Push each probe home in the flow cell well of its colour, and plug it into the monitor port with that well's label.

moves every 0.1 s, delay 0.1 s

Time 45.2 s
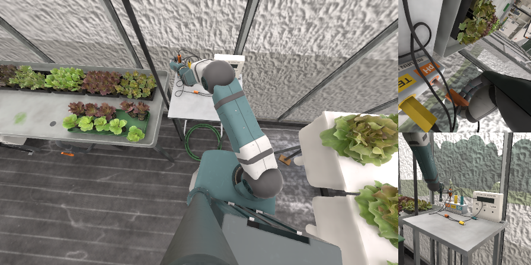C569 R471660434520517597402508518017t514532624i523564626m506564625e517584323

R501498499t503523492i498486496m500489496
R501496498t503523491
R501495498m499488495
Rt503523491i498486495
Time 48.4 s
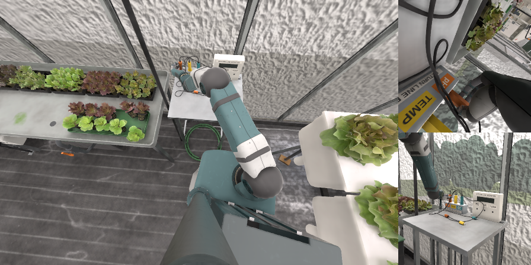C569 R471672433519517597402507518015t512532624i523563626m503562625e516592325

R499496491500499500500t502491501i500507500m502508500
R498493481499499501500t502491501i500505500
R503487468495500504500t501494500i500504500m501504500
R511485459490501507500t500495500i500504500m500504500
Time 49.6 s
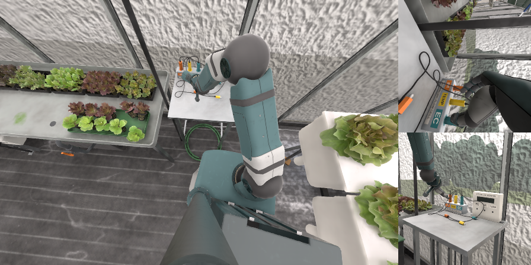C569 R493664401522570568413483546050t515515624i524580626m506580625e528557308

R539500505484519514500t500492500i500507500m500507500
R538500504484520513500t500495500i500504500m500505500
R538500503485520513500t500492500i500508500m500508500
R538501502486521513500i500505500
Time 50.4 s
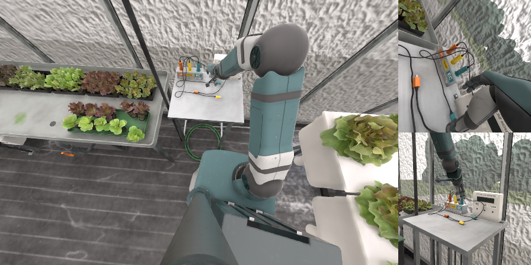C569 R527666400510599513470490595084t515497625i524596626m506596625e544552307

R531502497491520510500t500494499i500505499m500506500
R526502497493516508500t500496499i500504499m500505500
R519501498494512505500
R513501498496508504500
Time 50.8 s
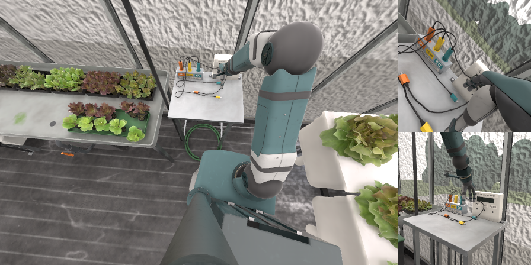C569 R538667398498600500495500600096t515491624i524603625m507603625e548552308

R507500499498504502500
hold
hold
hold
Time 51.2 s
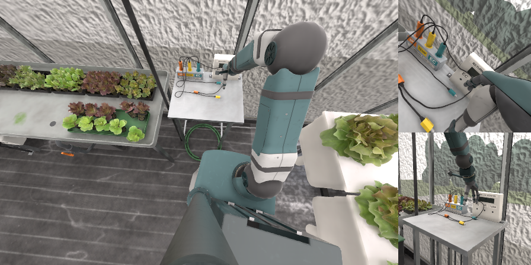C569 R541667398494600496503504600096t515489624i524605625m507604625e550552308

R500501505506499499500t500505501i500498500m500499500
R499502510512498499500t501514503i500494502m500494501
R498503513516498499500t500506501i500497501m500498500
R497503514517499500500t500516502i499492502m500491500
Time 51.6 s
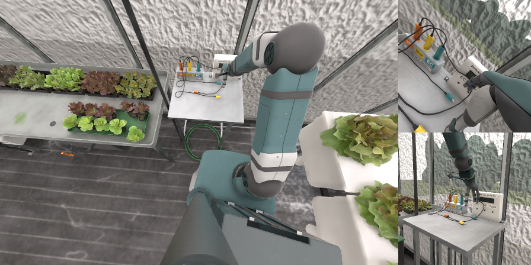C569 R541667401495600508501492600089t515498625i524601626m507601626e549552308

R497502514517499501500t500498499i500498500m500497500
R497502514517500501500t500498499i500496499m500496500
R497505515517500501500t500500499i500505499m500497500
R497509514516500501500t501517500i500498500m500491499
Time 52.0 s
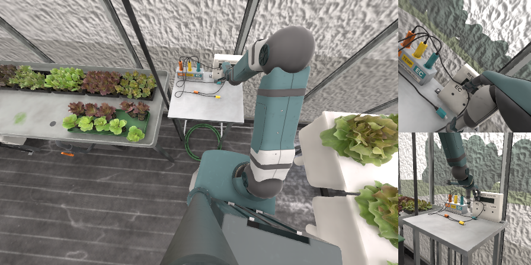C569 R539668410494593536500464593080t515500625i523595627m506596626e549558314

R497514512511499500500t500501499i500501498m500496499
R497518509506499500500t500499499i500494499m500497500
R498523506503500501500t500497499i500498499m500498500
R500528504t500512500i500500501m500492500
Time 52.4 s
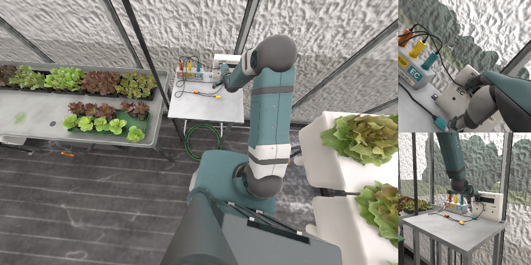C569 R538675414493588546500454589071t515505625i523593626m506589625e548564319

R501529503t501528497i500493501m500486498
R501528503t502532494i499488500m499484497
R500523502496500499500t502532490i499483498m499482496
R500516500491500499500t499482502i501497499m500507502
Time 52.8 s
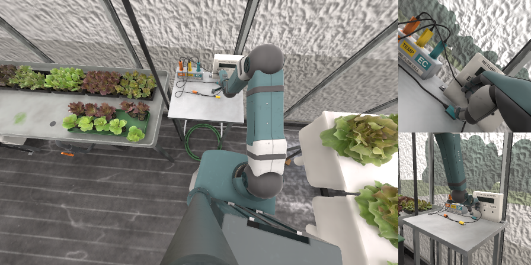C569 R538687415493589546500454589029t517534621i523583627m506573623e548574326

R500510498487500499500
R500507497484500499500t498476505i501502500m501509503
R500505498483500499500t499491501i500500499m500503501
R499505499483500499500t500499500i500498499m500500501
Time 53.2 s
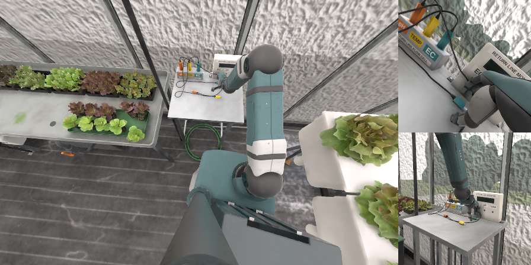C569 R538692414494596527499473596051t515515624i524581626m506580625e548575326

R499503497485500499500i500499500
R500502497488500499500t500503500i500496501m500497500
R499501496490500499500t501510499i500496500m500495498
R498500495491500499500t501512498m500495498
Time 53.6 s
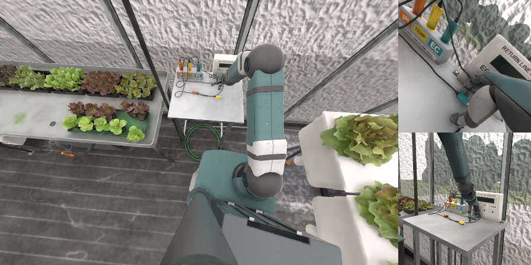C569 R538693412496600507499493600047t515516624i524578626m506578626e548574325

R498499495493500500500t500507499m500497499
R498499496495500500500t500503500i500498500m500497500
R499500497496499499500t500502500i500497500
R499500498497499500500t500503500i500497500m500497500
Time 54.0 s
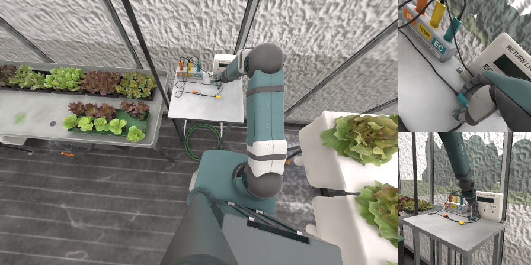C569 R537693409496600497499503600034t516525623i524575625m506573624e547573325

R498500500498501501500i500497500
R498500502499502501500t500502500m500498500
Rt500503500i500497500m500498500
Rt500504500i500497500m500497500
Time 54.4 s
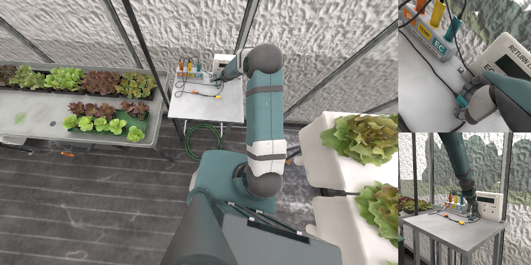C569 R536693409495600494500506600028t516528623i524572625m506570624e547573325

Rt500505499i500497499m500496499
Rt500502500i500497500m500498500
Rt499494501i500500501m500501501
R500501500t499495502i500498501m500500502
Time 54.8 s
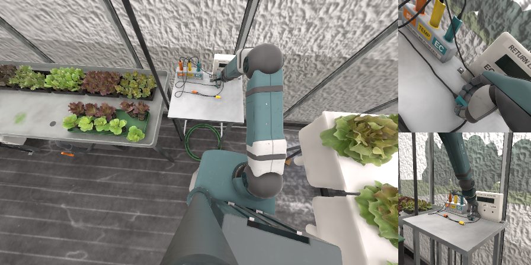C569 R536693409495600494500506600021t516532623i524568625m506567624e547574325

R500503503t500502500i500499500m500499500
R500506506t501512497i499495498m500495498
R501505504t502520494i499492497m500491496
R501503500t502520493i499491498m500491497
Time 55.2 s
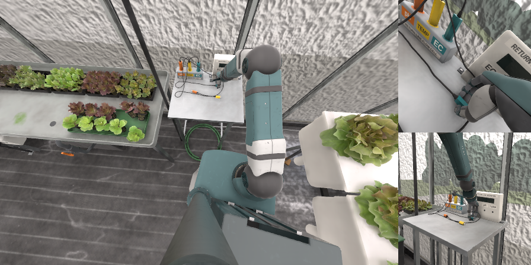C569 R536694411495600495500505600016t516534623i523565624m506564624e547575326

hold
Ri499491498
Rm499492498
Ri499491497
R500502499
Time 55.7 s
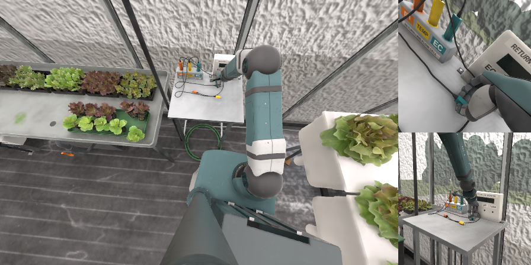C569 R536694411495600495500505600013t516535623i524564624m506563624e547575326

R500496498
R501487496
R503475493500501500500t501516494i499492498
R507468488
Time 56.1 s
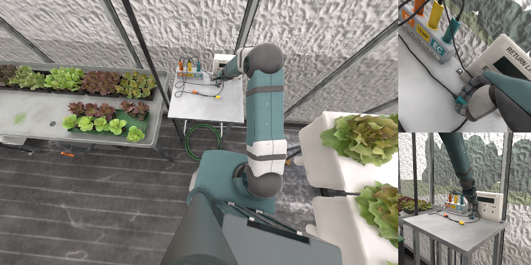C569 R537689409495600495500506600013t516535623i524564624m506563624e547570323

R516473479499503500500
R525483471499505500500t502515495
R529493466500505500500
R530501465500506500500
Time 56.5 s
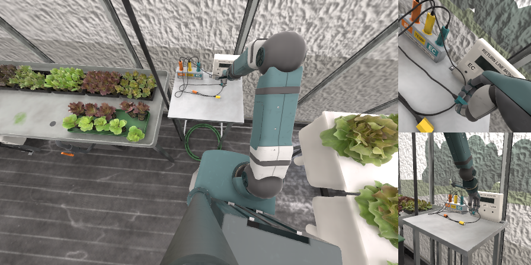C569 R544681400495600495505506600013t516535623i524564624m506562624e550561317

R526512469499505500500i499493498m500494498
R520521475499504500500
R513525485
R506524494
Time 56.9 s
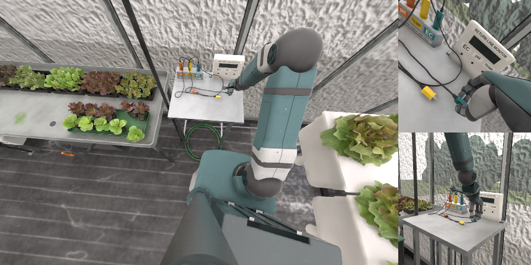C569 R554687387494600495512506599013t516535623i524564624m506562624e555558314

R502517499500500500500t501516494i499492498m500493497
R501510500
hold
R501501500
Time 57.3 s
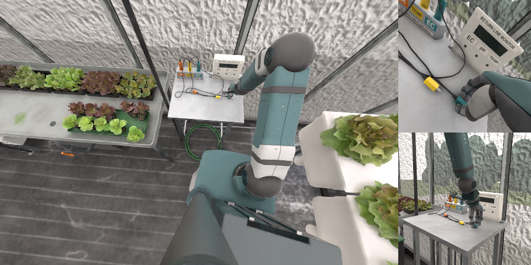C569 R555693386494600495513506599013t516535623i524563625m507562624e556562318

hold
hold
R500500500t501512496i499494498m499494498
R500500501t500504499i500498500m500498500
R500499501t500499500i500501500m500501500
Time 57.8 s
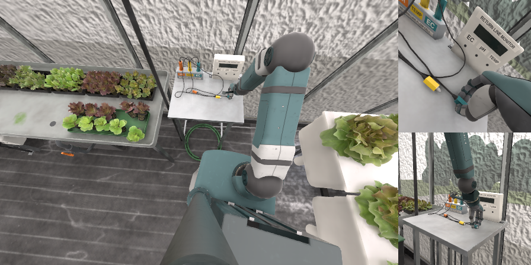C569 R555694387494600495513506599014t516535623i524563625m506562624e556562318

R500497501t500497500i500503500m500503500
R500489500t500497500i500504500m500504500
R500479500499498499500m500503500
R498472501495490494500t500496500i500501500
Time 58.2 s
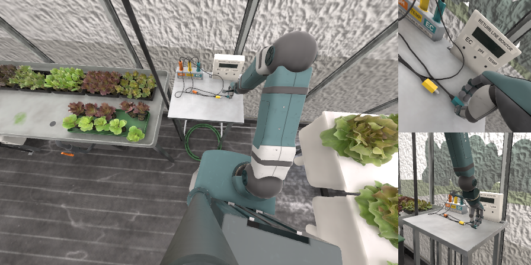C569 R555690387495600495512506599020t515531624i524567625m507566625e556561317

R496471502491480489500t500495500m500501500
R495481502488471486500
R494493502485464484500t500497501i500501501m500501501
R494499502484460485500
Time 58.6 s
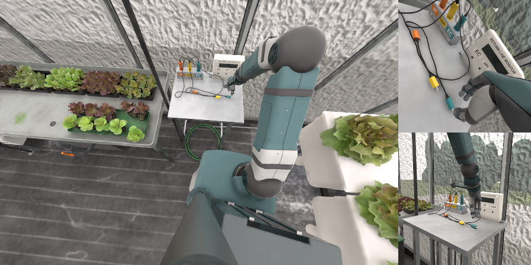C569 R554680387516597482480521596026t515527624i524567625m507567625e554556312

R495499501484459487500
R495499500485459489500
R495499500485459491500
R495499499484458493500
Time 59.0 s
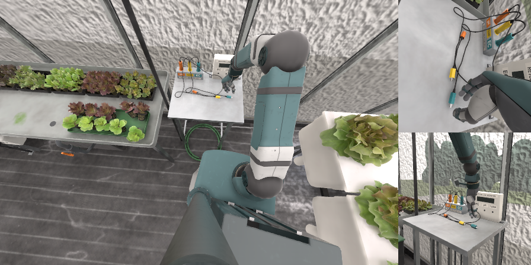C569 R553680387547586480437549560028t515525625i524569626m507568626e551561316

R496498498484457495500
R498498498484457497500
R498498499484458500500
R498498499484458502500
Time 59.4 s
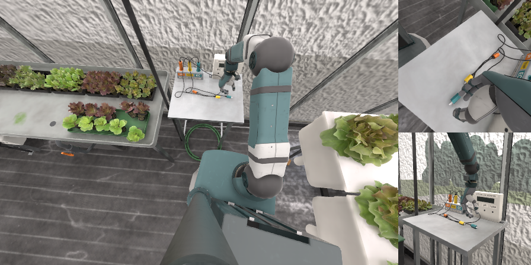C569 R552678387560580497420560498028t515525625i524569626m507568626e548567321

R499497499484458505500
R500497498483459507500
R500497499483460510500
R500497500483460512500
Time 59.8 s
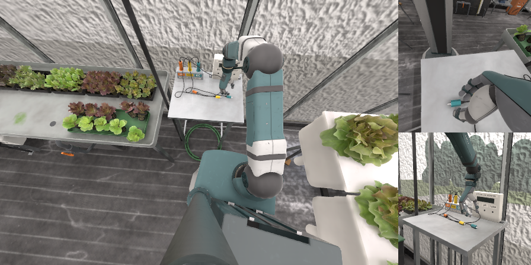C569 R552677387550586512437545437028t515525625i524569626m507568626e547574325

R500497501483462515500
R500497501484468515500
R499498501487475513500
R499499501491482511500
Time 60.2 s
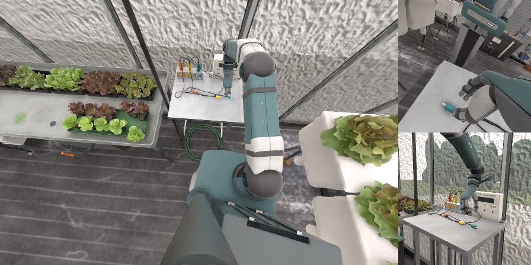C569 R551676387521597508477513404028t515525625i524569626m507568626e548585331

R499499500494488508500
R500499500497494504500
hold
R499500500500500500500
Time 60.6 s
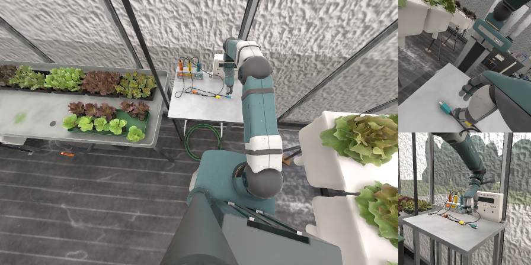C569 R550676388513599505488506401028t515525625i524569626m507568626e548588332

hold
R500502500
R502508499
R504515499500501500500
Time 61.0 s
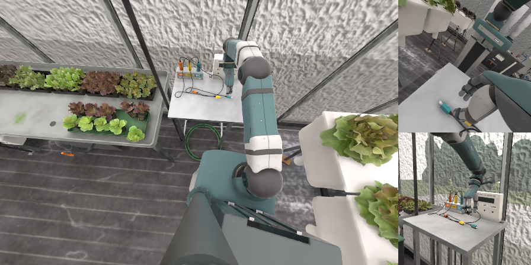C569 R550677388513599505488506401028t515525625i524569626m507568626e548589332

R505522499
R505526499500501500500t500501500i500499500m500499500
R504525499500501500500
R502521500t500501500i500498500
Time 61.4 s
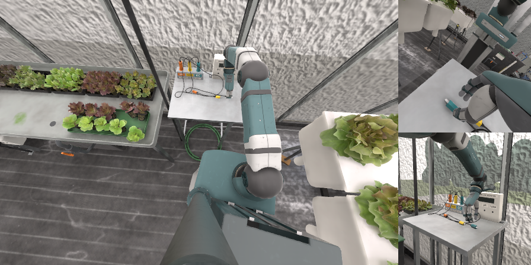C569 R552688387513599504486506401027t515526625i524568626m507567626e549595334

R501517500t500501500
R500513500
R500510500
R500509500
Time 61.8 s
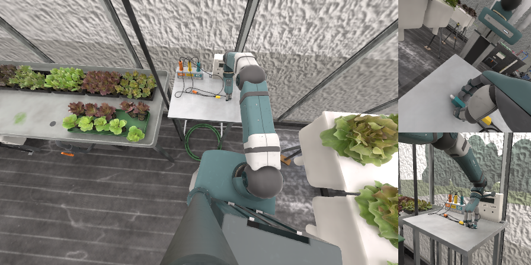C569 R553694387513599504486506401025t515527625i524566626m507567625e549599335

R500508500
Rt500503499i500497499m500500501
Rt501512497i499493498m500497500
R500507502t501519494i499490497m500493498
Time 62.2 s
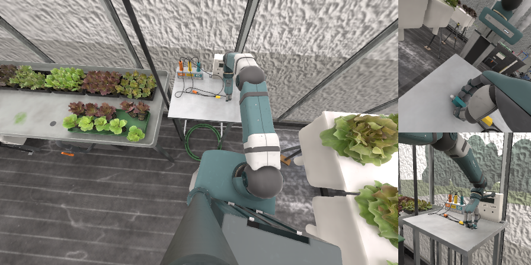C569 R553694387513599504486506401019t515530624i524564625m506565623e549600336

Rt502525491i498487496m499490497
Rt503524490i498486495m499490497
R499506501t503524490i498485495
R499506501500502499500m500490496
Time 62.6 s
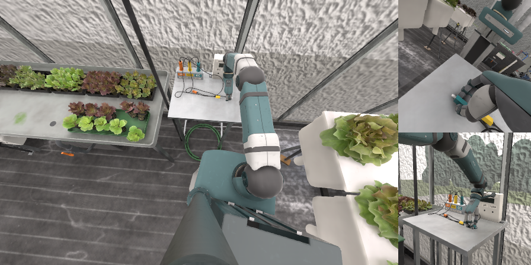C569 R553694387513599504486506401013t515535623i524562624m506562623e549600336

R499507501499504497500
R499508502499505496500m500491497
R499508501498505496500
R499508501498504497500
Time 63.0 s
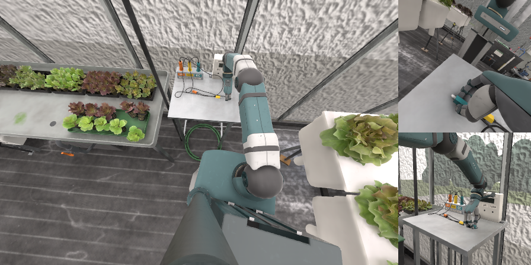C569 R553694388517598501481505402012t515534623i524561624m507561622e549603336

R499508501499502498500
R499508500500501499500
hold
hold
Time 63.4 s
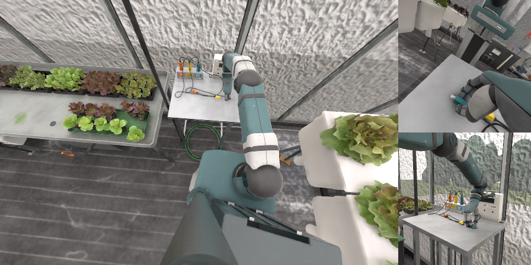C569 R553695388519598500478504403012t514534623i524561624m507561622e549605336

R499500501501503498500t503522491i498489497m499493499
R498491501502507495500t503520492i498490497m499494499
R497474500503512491500t503518493i498491497
R497458500505518487500t503517494
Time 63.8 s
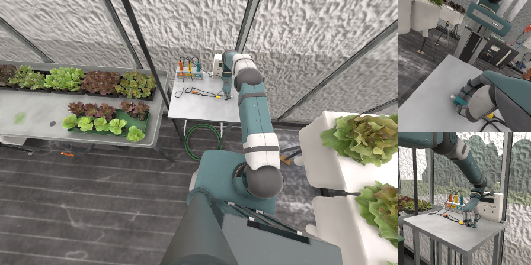C569 R553691387525597500471507404012t514534623i524561625m507562623e548603335

R496454501508525483500t503516494
R494459503511531481500i498492498m499494498
R493472505513534481500t503516495
R493484505514536483500t503515495m500495498
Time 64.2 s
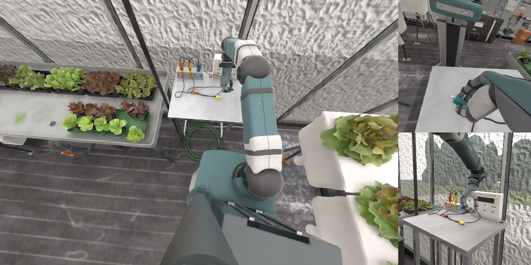C569 R551673388549587498441531426013t514534623i523561625m506562623e547587331

R493490506515536485500t503517495i499490497m500493498
R493491506515537488500
R494490506515538490500
R495490507514539492500m500493497
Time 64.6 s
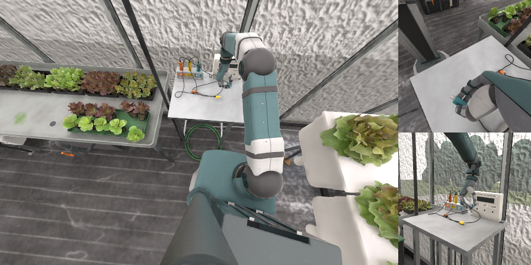C569 R548667390562576482422560483013t514533624i524561625m506561624e545576327

R496490507514539494500
R496490507514539496500
R496489506514539498500
R496490505513540500500
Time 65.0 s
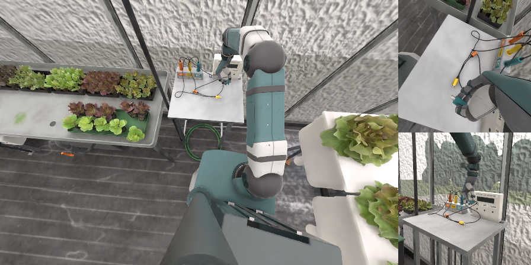C569 R545663393553577466430563534013t514533624i524560625m507561624e546571323

R497492505511541501500
R497495505509541502500
R497500505505541503500
R498504505502542504500
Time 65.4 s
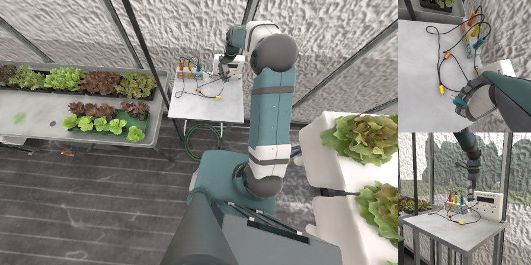C569 R543661394526584453465554577013t514533624i524560625m507561624e548564319

R499507505500542504500
R499507504500542504500
R498506503500542504500
R498506503500542504500
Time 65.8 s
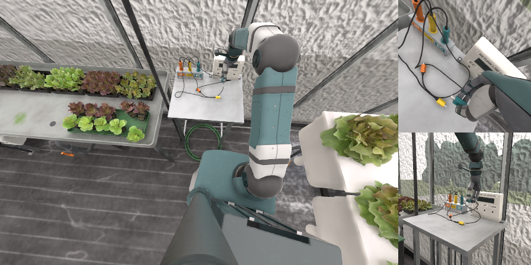C569 R540664396488585449516553583013t514533624i524560625m507561624e549564319

R498507503500541504500
R498508502499542504500
R497507501499542504500
R497507501500542503500
